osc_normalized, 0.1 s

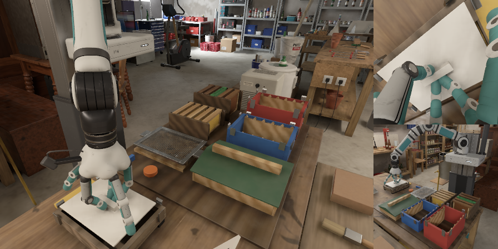R 493 -475 77, -1 -6 -100, 11 99 -7, 12, tips 0 -16 147, 104 -34 136, 8 11 146, -7 11 146, -104 -34 136. Base. Camera 814 -729 467, -40 79 -47, 89 45 1

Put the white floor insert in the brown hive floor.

[0.001, 0.000, -0.005, -0.002, 0.005, 0.000, 1.00, 0.000, 0.000, 0.000, 0.000, 0.000, 0.000, 0.000, 0.000, 0.000, 0.000, 0.000, 0.000, 0.000, 0.000, 0.000, 0.000, 0.000, 0.000]
